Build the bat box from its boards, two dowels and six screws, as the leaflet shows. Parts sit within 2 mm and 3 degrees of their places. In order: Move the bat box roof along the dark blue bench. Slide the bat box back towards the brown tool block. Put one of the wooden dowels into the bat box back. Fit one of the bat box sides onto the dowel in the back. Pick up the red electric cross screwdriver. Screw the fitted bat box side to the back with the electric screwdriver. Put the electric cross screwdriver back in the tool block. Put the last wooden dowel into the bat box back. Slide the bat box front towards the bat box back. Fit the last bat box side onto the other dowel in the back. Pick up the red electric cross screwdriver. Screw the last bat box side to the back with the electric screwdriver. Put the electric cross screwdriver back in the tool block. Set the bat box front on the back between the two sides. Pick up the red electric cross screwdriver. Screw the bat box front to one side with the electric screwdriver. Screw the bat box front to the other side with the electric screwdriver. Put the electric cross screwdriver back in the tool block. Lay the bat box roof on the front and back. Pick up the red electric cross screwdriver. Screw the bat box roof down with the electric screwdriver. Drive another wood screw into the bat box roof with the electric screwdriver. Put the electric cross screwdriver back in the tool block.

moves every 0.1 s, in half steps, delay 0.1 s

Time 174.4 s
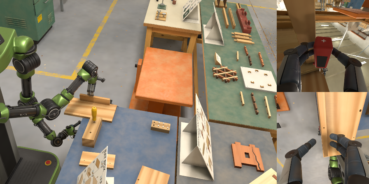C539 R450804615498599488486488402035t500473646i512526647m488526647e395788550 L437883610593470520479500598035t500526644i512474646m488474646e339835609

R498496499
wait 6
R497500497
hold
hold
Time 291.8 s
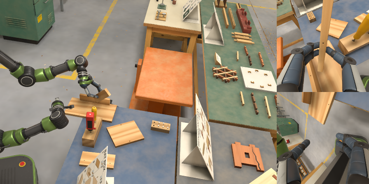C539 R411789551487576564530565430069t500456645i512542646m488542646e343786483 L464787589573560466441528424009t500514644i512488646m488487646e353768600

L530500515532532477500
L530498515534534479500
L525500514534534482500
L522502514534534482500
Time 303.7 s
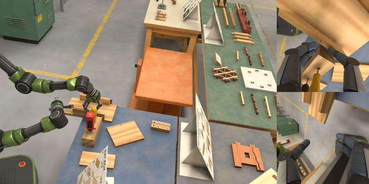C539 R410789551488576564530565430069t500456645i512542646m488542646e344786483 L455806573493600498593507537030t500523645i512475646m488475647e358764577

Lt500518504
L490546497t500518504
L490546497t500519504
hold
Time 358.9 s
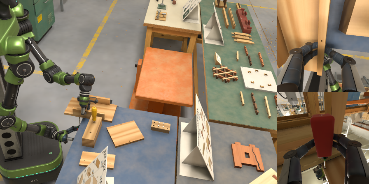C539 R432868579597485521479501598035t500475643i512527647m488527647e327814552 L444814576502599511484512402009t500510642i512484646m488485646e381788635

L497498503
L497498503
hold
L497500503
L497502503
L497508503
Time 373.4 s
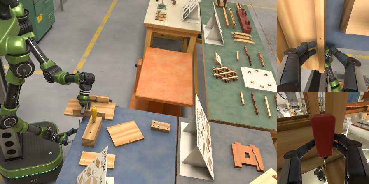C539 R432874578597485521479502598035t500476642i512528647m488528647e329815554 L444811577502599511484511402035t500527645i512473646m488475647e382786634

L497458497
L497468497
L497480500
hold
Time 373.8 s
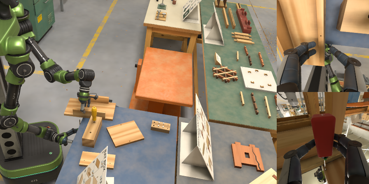C539 R432874578597485521479502598035t500476642i512528647m488528647e329815554 L444805576502599511484511402035t500527645i512473646m488475647e383784633

hold
L497498500
hold
hold
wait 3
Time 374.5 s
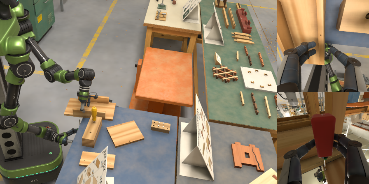C539 R432874578597485521479502598035t500476642i512528647m488528647e329815554 L444804576502599511484511402035t500527645i512473646m488475647e383784633

R497498500 L497500503
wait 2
B496500498
B484499490
R496496502 B468498480
B454497472
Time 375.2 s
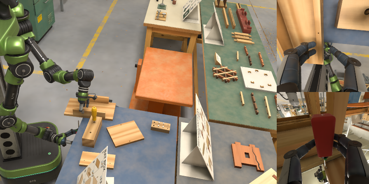C539 R426874573597485519482502598035t500476642i512528647m488528647e322815552 L438805571501599511481511402035t500527645i512473646m488475647e378784629

B446497468
B445497468
Rt500532484i500471490m500472491 B452497471
B466498479
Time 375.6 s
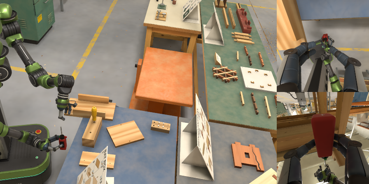C539 R399874556598484510490501600035t500476642i512528647m488528647e296815544 L411804552504599511473512405035t500527645i512473646m488475647e358784616

B483499489
hold
hold
hold
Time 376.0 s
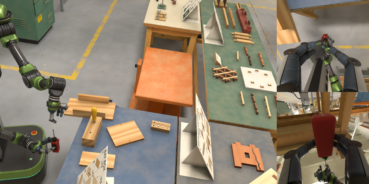C539 R395874554599485508492502600035t500477642i512529648m488528647e290815543 L407804549503599511471511405035t500527645i512473646m488475647e354784614

hold
hold
hold
hold
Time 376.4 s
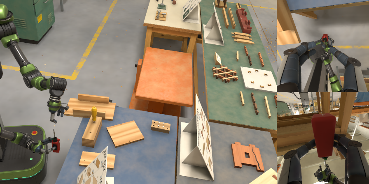C539 R395874553599485508492502600035t500477642i512529648m488528647e290815543 L407804549503599511471511405035t500527645i512473646m488475647e354784614

hold
R499490507 L506496508500498500500
R499478517 L517494517500494500500
R497458534498498499500 L541488535501488498500
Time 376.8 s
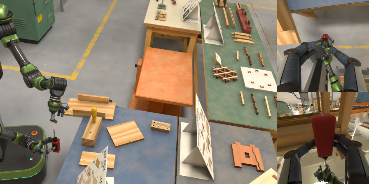C539 R395873554599485508492502600035t500477642i512529648m488528647e290815542 L408804550503599511472511405035t500527645i512473646m488475647e355784614

R499440554497496500500 L565484550503484500500
R499418572497494500500 L591480566503480503500
R499404585497494500500 L606478576503480503500
R499396594496494499500 L613482583502480504500
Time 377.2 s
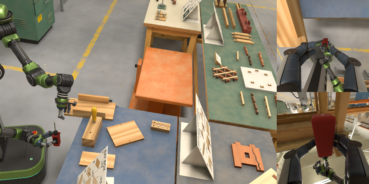C539 R395862564598485511490503599035t500477642i512529648m488528647e294813529 L420801559501599513481513403035t500527645i512473646m488475647e362780618

R498394595496494499500t500532483 L615488584502482501500
R502398591496494499500 L607500578500484500500
R508408580498494499500 L594510569498488496500
R514426561498494499500 L568516553497490495500
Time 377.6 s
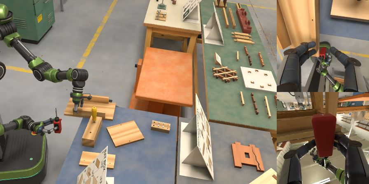C539 R395846579598486514487505599035t500477642i512529648m488529647e302813523 L438801572498599513490513401035t500527645i512473646m488475647e371773624

R518446544 L546514536
R516468524 L523510519
R514484512
R510494503 L502500504
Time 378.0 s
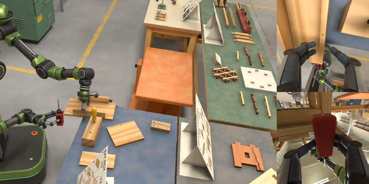C539 R398839584598486515485505599035t500477642i512529648m488529647e302813524 L445803576500599512493512401035t500527645i512473646m488475647e373772627

L499498502498500499500
hold
L497498503
hold
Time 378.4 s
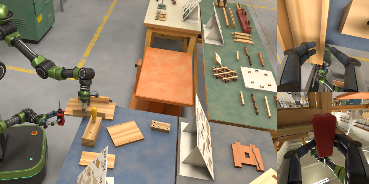C539 R399839584598486516485505599035t500477642i512529648m488529647e302813525 L445803576501599511493511401035t500527645i512473646m488475647e373772627

hold
hold
L496504502
L496514502
L496528505
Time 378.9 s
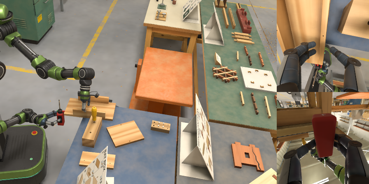C539 R399839584598486516485505599035t500477642i512529648m488529647e302813525 L445804577500599511493511401035t500527645i512473646m488475647e373773627

L498538506501498498500
L499540507
L498536506
L498528506
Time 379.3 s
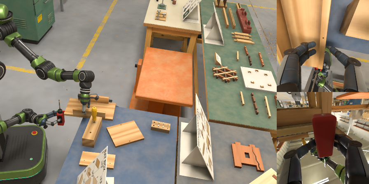C539 R399839584598486516485505599035t500477642i512529648m488529647e302813525 L445810577501599512494512401035t500527645i512473646m488475647e372775628

L497518503
hold
hold
hold
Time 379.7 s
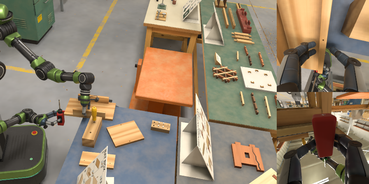C539 R399839584598486516485505599035t500477642i512529648m488529647e302813525 L445813578501599512494512401035t500527645i512473646m488475647e371776628

hold
Lt500495500i500505500m500505500
hold
Lt500495500i500505500m500505500
Lt500495500i500505500m500505500
Lt500495500i500505500m500505500
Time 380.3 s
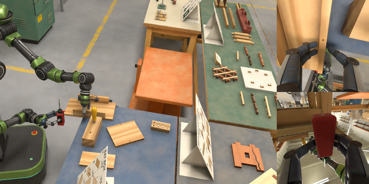C539 R399839584598486516485505599035t500477642i512529648m488529647e302813525 L445813578501599512494512401025t500521645i512478646m488480647e371776628

Lt500495500i500505500m500505500
Lt500495500i500505500m500505500
Lt500495500i500505500m500505500
Lt500495500i500505500m500501500
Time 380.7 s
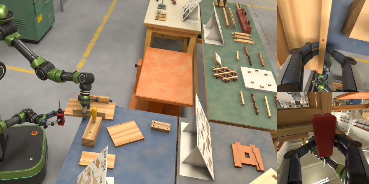C539 R399839584598486516485505599035t500477642i512529648m488529647e302813525 L445813578501599512494512401014t500516646i512484647m488485647e371776628

Rt500532483 Lt500494498i500504499m500506498
Lt500481491i500514494m500516493
L497500503t500471482i500524488m500525487
Lt500468479i500526486m500528485
Li500527486m500528486
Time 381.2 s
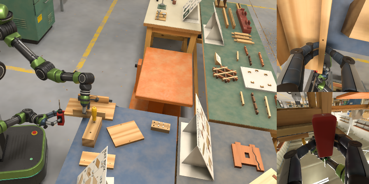C539 R399839584598486516485505599035t500477642i512529648m488529647e302813525 L445813577501599512494512401009t500513645i512486646m488486646e371776628

hold
Lt500469481
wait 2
L499500502
L499502502
L499508502
L499514502
L499520502
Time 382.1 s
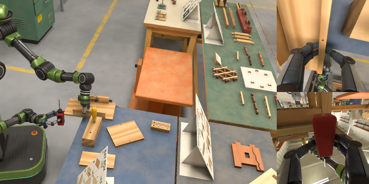C539 R399839584598485516485505599035t500477642i512529648m488529647e302813525 L445813578501599512494512401009t500512644i512486646m488486646e371776628

L497526503
L497528503
L497530503
hold
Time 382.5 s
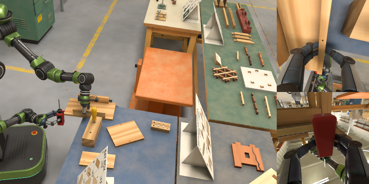C539 R399839584598485516485505599035t500477642i512529648m488529647e302813525 L445814577502599512494512401009t500512644i512486646m488486646e371776628

Rt500532482i500470491
hold
hold
hold
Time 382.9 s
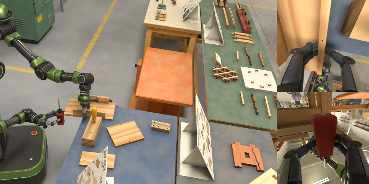C539 R399839584598485516485505599034t500479641i512531648m488530648e302813525 L445814577502599512494512401009t500511643i512485646m488485646e371776628

Ri500468489m500469489
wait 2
R503500500500502500500
R506500500500506500500
R511500499501508498500
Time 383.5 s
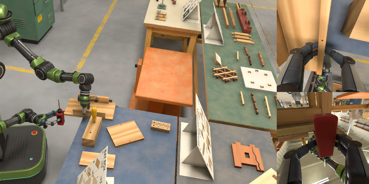C539 R399839584598485515486506599034t500479640i512531648m488530648e302814526 L445814577502599512494512401009t500511643i512485646m488485646e371776628

R514500499501508498500
R515500497
R515500497500504500500
R517498499
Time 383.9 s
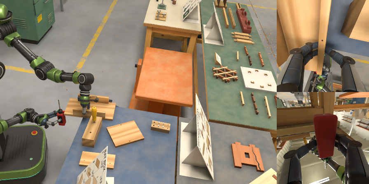C539 R401839583598484511489505599034t500479640i512531649m488531648e302815528 L445814577502599512494512401009t500511643i512485646m488485646e371776628

R518498500
R516498500
hold
hold
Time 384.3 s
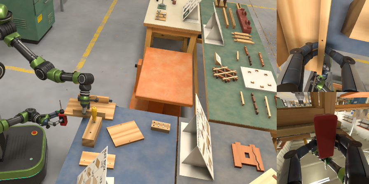C539 R403839583598484511490505599034t500479640i512531649m488531648e302815530 L445814577502599512494512401009t500511643i512485646m488485646e371776628

R496500502
R485500503
R472500502
R463500503
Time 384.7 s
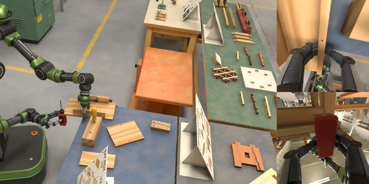C539 R401839583598485511490505599034t500479640i512531648m488531648e302815528 L445814577502599512494512401009t500511643i512485646m488485646e371776628

R459498505
R465498504
R473498504
R484500500
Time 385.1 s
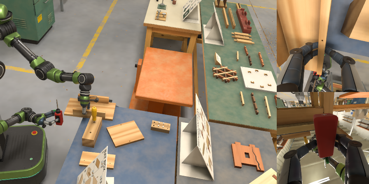C539 R395839584598485511490505599034t500479640i512531648m488531648e306814524 L445814577502599512494512401009t500511643i512485646m488485646e371776628

hold
hold
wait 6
R503500503
hold
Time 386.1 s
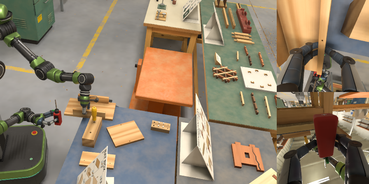C539 R394839584598485511490505599034t500479640i512531648m488531648e306814524 L445814577502599512494512401009t500511643i512485646m488485646e371776628

hold
hold
R502506491t500530484
R504514480499500502500
R510528461499496502500
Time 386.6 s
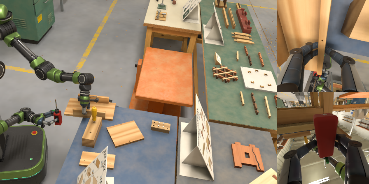C539 R395840584598485511490505599034t500479640i512531648m488531648e305814524 L445814577502599512494512401009t500511643i512485646m488485646e371776628

R518542445500494503500
R534560435504490501500
R551572433506488500500
R570582442507488498500
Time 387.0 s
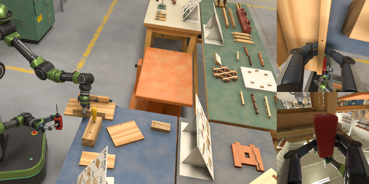C539 R398847575598485514486505599034t500479640i512531648m488531648e295812527 L445814577502599512494512401009t500511643i512485646m488485646e371776628

R584590451505490497500
R594596467504492495500
R599596482501492496500
R603588506498490499500
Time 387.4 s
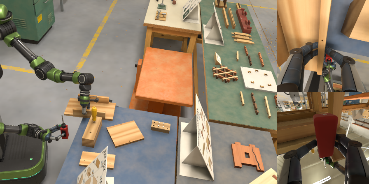C539 R411861568596481520480502598034t500479640i512531648m488531648e297818547 L445814577502599512494512401009t500511643i512485646m488485646e371776628

R600574527496488502500
R590550542495488506500
R575524548495490506500
R553500540496492505500
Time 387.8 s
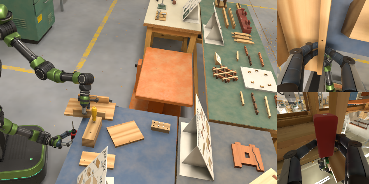C539 R427872572595482526474504597034t500479640i512531648m488531648e314821556 L445814577502599512494512401009t500511643i512485646m488485646e371776628

R534482528497494503500
R515478516
R506480508
R502488501
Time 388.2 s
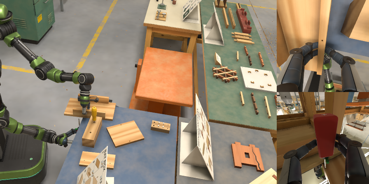C539 R432870577594484529471505596034t500479640i512531648m488531648e315822556 L445814577502599512494512401009t500511643i512485646m488485646e371776628

hold
hold
hold
hold
hold
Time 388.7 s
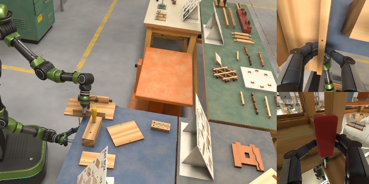C539 R432869577594484529471505596034t500479640i512531648m488531648e315821556 L445814577502599512494512401009t500511643i512485646m488485646e371776628

hold
R500496503
R500494503t500529485i500467488m500468489
R500490503
R502486501
R502484501501500498500
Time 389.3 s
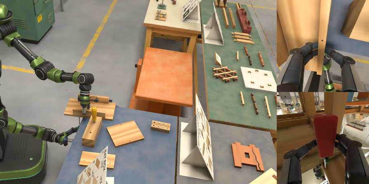C539 R432868577594484529471505596034t500479640i512531648m488530648e314821556 L445814577502599512494512401009t500511643i512485646m488485646e371776628

R500484500
R502482501
R502480501
R504480501501500498500t500526490i500466487m500468488
